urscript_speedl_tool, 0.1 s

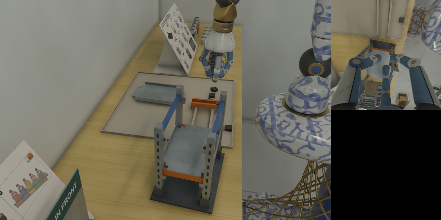R 156 451 888, -5 100 3, 80 6 -60, 24, tips 0 -20 146, 17 10 146, -17 10 147. Base. Camera 749, 0 55 84, 100 0 0

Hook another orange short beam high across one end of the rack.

speedl(in_tool([0.191, -0.161, 0.009, 0.01, 0.02, 0.60]), a=5)
rq_move(213)
set_thumb([0.000, 0.000, 0.000])
set_index([0.000, 0.000, 0.000])
set_middle([0.000, 0.000, 0.000])
set_base([0.000, 0.000, 0.00])
